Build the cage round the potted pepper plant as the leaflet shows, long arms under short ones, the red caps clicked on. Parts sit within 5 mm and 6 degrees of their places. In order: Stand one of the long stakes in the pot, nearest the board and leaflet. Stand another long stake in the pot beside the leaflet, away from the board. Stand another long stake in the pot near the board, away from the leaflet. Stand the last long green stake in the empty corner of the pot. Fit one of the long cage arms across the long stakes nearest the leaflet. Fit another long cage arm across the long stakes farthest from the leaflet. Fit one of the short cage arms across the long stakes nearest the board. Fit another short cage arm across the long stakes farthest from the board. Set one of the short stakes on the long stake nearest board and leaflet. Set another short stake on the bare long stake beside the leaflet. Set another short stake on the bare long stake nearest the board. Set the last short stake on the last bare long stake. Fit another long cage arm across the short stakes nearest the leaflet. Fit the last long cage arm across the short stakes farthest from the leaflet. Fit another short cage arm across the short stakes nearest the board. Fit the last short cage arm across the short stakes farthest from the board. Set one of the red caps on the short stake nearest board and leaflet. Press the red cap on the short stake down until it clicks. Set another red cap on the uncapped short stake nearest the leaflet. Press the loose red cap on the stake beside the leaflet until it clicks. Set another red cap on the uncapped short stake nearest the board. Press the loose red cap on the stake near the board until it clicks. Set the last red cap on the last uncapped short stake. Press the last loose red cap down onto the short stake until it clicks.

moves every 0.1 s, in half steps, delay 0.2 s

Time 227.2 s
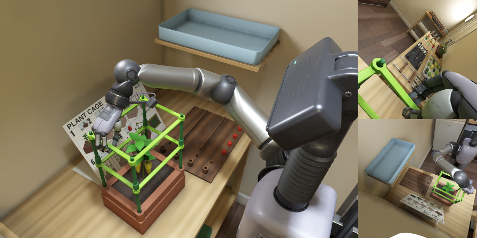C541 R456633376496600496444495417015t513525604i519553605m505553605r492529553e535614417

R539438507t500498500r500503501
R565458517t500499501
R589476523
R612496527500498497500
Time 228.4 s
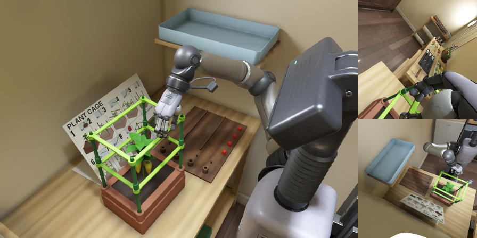C541 R500630387497600497446496416028t512519605i520559605m505560605r492534555e575622433

R585594557
R574598563503496497500
R567600567502496499500
R561602572502496499500
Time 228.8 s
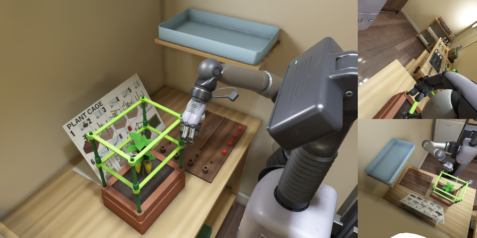C541 R516646396498600497448497415028t512519605i520559605m505560605r492534555e595631432

R558604574
R555604577502496499500
R553602581
R552598584503496497500
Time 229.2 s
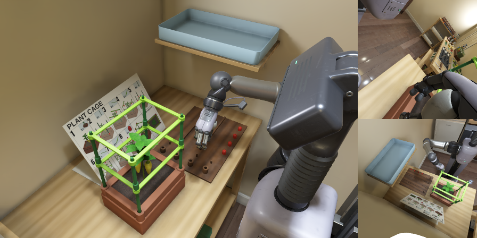C541 R526663408498600497449497414028t512519605i520559605m505560605r492534555e609636426

R552594589
R554590592503496497500
R555584597
R556576601
